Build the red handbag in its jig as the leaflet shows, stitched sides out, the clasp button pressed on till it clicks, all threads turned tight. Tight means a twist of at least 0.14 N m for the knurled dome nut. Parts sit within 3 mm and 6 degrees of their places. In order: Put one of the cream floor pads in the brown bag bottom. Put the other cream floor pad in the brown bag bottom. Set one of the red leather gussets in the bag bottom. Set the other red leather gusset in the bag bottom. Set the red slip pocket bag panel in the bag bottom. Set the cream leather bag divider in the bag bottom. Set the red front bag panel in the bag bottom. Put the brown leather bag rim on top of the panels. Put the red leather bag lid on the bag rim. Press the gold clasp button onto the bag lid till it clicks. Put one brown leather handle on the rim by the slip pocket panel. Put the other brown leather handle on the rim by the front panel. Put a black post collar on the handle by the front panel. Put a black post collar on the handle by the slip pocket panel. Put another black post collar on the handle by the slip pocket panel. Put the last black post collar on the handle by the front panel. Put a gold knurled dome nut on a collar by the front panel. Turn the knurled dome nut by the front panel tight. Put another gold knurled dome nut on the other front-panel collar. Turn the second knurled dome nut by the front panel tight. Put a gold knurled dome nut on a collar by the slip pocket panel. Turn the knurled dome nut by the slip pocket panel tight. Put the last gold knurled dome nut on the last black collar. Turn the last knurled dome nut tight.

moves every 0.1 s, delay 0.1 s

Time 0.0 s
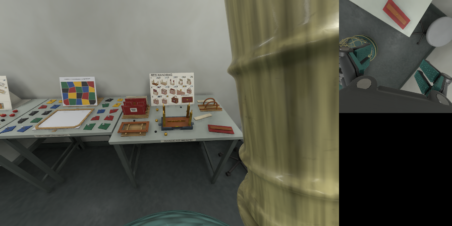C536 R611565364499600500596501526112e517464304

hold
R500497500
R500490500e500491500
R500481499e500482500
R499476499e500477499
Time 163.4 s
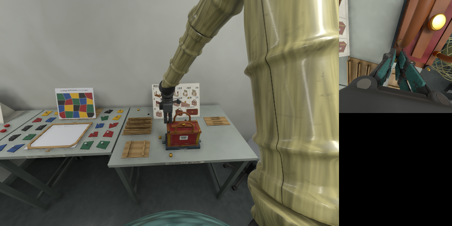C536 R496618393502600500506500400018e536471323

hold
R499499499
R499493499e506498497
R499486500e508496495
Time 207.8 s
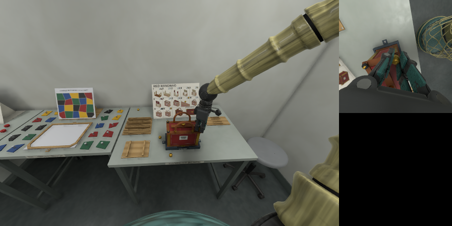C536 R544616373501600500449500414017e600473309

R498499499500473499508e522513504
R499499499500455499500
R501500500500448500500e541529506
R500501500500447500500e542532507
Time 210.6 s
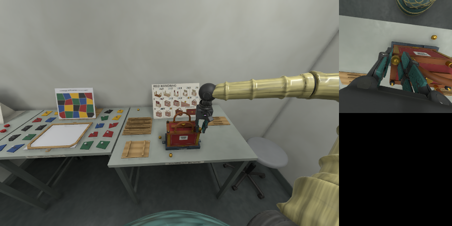C536 R544616373501600499400501502025e648530321

R500500500500474500500
R500500500
hold
hold
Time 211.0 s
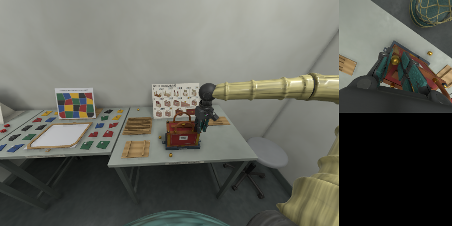C536 R544616373501600500405501469025e649532321

R499500500500522500475
R499500500500544500500e498494499
R499499500500552500500
R499499499500552500500e498492498
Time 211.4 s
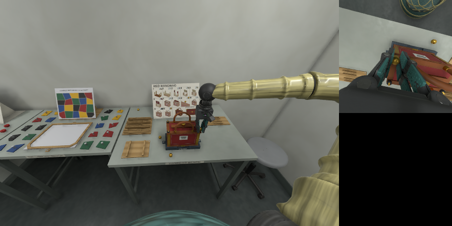C536 R544616373501600499401501511017e649531321

R499499499500552500500
R499499499500553500500e497490498
R499499499500553500500
R499499499500552500500e496489497
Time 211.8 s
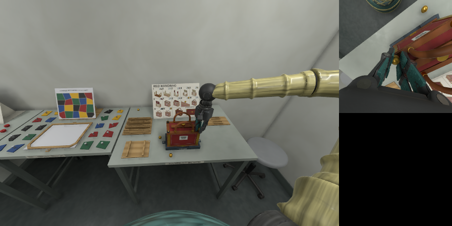C536 R544616373500600499446501584017e647526320

R499499499500552500500
R499499499500552500500e495488497
R499499499500552500500
R499499499500552500500e493486498
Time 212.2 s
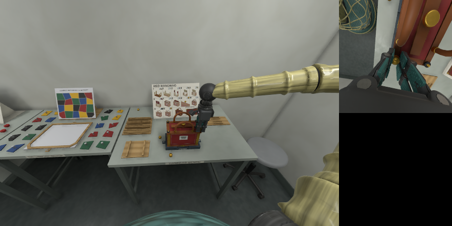C536 R544616373500600500522500598017e644520318

R499499499500552500500
R499499499500553500500e491483497
R499499499499553500500
R499499498500552500500e489481496
